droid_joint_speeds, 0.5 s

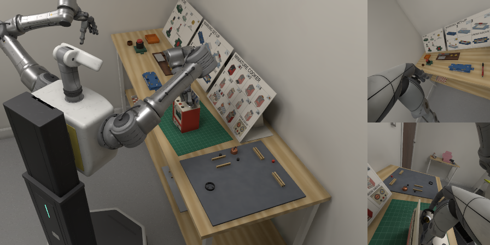R joints 111 37 -114 79 -64 105 16, 578 -167 164, 18 -24 -95, -77 -64 2, 23, tips 15 24 122, 17 77 123, 7 48 69, -11 46 62. L joints 67 102 -24 137 94 -96 74, 465 381 378, 0 0 -100, -95 -32 0, 104, tips 9 10 133, 25 -112 135, 6 -113 135, -11 -113 131. Torso joints 624. Base. Camera -575 -926 1148, 64 44 -63, 59 -81 3

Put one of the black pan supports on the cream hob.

[0.00, 0.00, 0.00, -0.01, 0.01, -0.01, 0.00, 0.92, -0.001, -0.004, 0.000, -0.002, 0.004, 0.001, 0.000, -0.002, 0.004, 0.000, -0.001, 0.002, 0.00, 0.00, 0.00, 0.00, 0.00, 0.00, 0.00, 0.00, 0.000, 0.000, 0.000, 0.000, 0.000, 0.000, 0.000, 0.000, 0.000, 0.000, 0.000, 0.000, 0.000, 0.000, 0.000, 0.000]
